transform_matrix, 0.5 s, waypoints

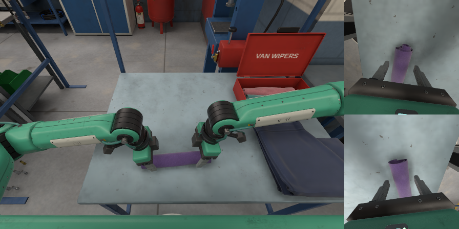R 390 -92 41, -3 20 -98, -100 -10 1, 70. L 377 69 40, 2 -21 -98, 100 10 0, 70. Base. Head 0 50. Camera 132 0 575, 64 0 -77, 0 -100 0
right matrix: 0.093 -0.995 -0.026 0.390 -0.975 -0.097 0.202 -0.092 -0.203 0.007 -0.979 0.041; gripper: 0.070
left matrix: -0.094 0.995 0.024 0.377 0.972 0.097 -0.214 0.069 -0.215 0.003 -0.977 0.040; gripper: 0.070
base: 0.000 0.000 0.000
head: -0.001 0.873

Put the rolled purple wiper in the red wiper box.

right matrix: 0.093 -0.995 -0.026 0.391 -0.974 -0.097 0.203 -0.092 -0.204 0.007 -0.979 0.016
left matrix: -0.094 0.995 0.024 0.377 0.972 0.097 -0.214 0.068 -0.215 0.003 -0.977 0.015
head: -0.001 0.871
